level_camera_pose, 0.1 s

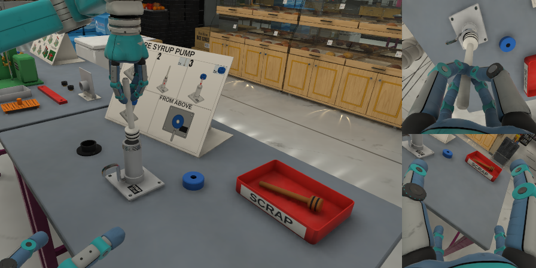R -102 269 193, 44 30 84, 78 34 -53, 126, tips 0 -73 123, 72 0 123, 0 72 123, -72 0 123. L -144 221 617, -1 100 0, 42 0 91, 6, tips 0 3 119, 7 0 121, 0 -16 125, -9 0 122. Base. Camera 453, 2 45 89, 100 -4 0
R474567298544530584578534447126t500500500i500500500m500500500r500500500 L464555404499600500542500591006t500500500i500500500m500500500r500500500 B500500500

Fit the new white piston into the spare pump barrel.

L464555405499600497542503591000t500487491i465494463m499546444r539495456
